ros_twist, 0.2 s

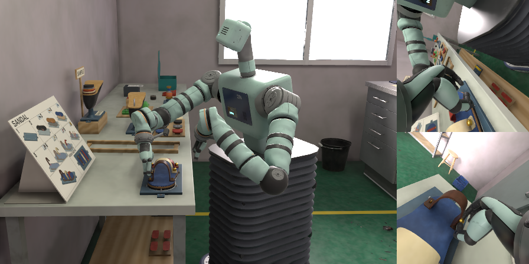R 552 121 42, -9 5 -99, 46 89 0, 3, tips 14 27 90, 15 48 92, 5 37 58. L 365 91 68, 30 -15 -94, 46 89 0, 11, tips 15 -23 90, 14 -56 92, 5 -37 62. Base. Camera 1001 1307 548, -45 -85 -27, -88 47 1

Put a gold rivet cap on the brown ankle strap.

right_twist: {linear: {x: 0.005, y: -0.006, z: -0.014}, angular: {x: 0.00, y: 0.00, z: 0.00}}
right_gripper: {position: 0.000}
right_thumb: {thumb_x: 0.000, thumb_y: 0.000, thumb_z: 0.000}
right_index: {index_x: 0.000, index_y: 0.000, index_z: 0.000}
right_middle: {middle_x: 0.000, middle_y: 0.000, middle_z: 0.000}
left_twist: {linear: {x: 0.000, y: 0.000, z: 0.000}, angular: {x: 0.00, y: 0.00, z: 0.00}}
left_gripper: {position: 0.011}
left_thumb: {thumb_x: 0.000, thumb_y: 0.000, thumb_z: 0.000}
left_index: {index_x: 0.000, index_y: 0.000, index_z: 0.000}
left_middle: {middle_x: 0.000, middle_y: 0.000, middle_z: 0.000}
cmd_vel: {linear: {x: 0.000, y: 0.000}, angular: {z: 0.00}}
